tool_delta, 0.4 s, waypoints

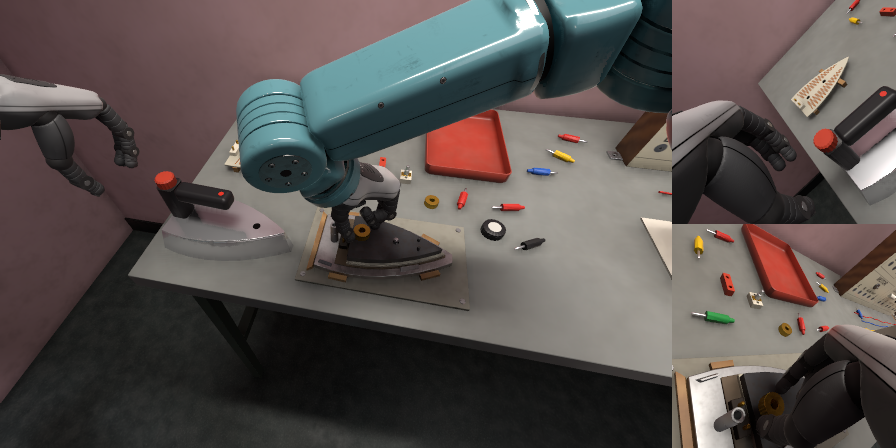R 38 351 280, 0 100 0, 87 0 49, 15, tips 15 26 125, 15 68 125, 7 43 74. L -285 267 305, 0 100 0, -25 0 -97, 38, tips 15 -20 125, 24 -73 126, 7 -74 126. Base. Camera 1204, 0 77 63, 100 0 0

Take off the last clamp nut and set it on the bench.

R500499499500500535501t500500500i500500500m500501500 L500500500500500500500t500500500i500500500m501500500 B500500500
